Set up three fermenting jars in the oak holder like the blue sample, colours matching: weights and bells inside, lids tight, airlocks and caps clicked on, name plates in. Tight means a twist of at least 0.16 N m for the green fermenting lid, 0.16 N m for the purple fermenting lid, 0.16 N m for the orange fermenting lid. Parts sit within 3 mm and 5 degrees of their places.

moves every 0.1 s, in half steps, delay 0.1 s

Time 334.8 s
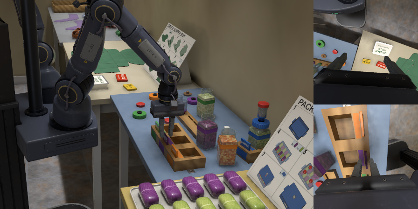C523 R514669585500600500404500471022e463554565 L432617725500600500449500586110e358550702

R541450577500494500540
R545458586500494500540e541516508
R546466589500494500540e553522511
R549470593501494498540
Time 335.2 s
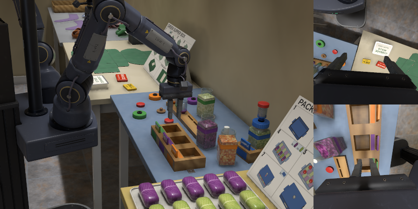C523 R523658600500600500406500467022e467555567 L432617725500600500449500586110e358550702

R549474593501494498540
R548476590500492500540
R549476593500492500529
R549480593501494498500
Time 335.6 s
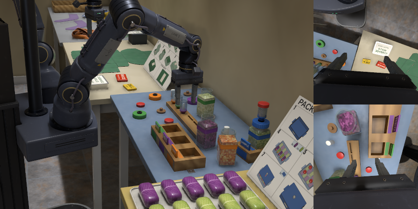C523 R534652620500600500407500462062e481561573 L432617725500600500449500586110e358550702

R549482593501494498500
R549486593500494500500
R551488594500492500500
R551494594501492498500
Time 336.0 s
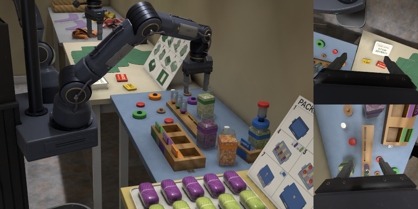C523 R545648641500600499409500458076e493569586 L432617725500600500449500586110e358550702

R548500590501494498500
R544508581501494498500
R531516557
R518520530501498498500
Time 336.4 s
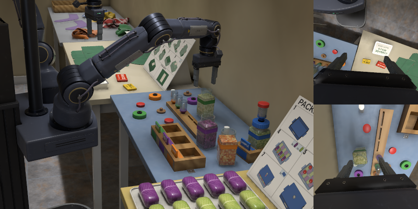C523 R556648661500600499412499453076e502581605 L432617725500600500449500586110e358550702

R506512510
R501504503
hold
hold
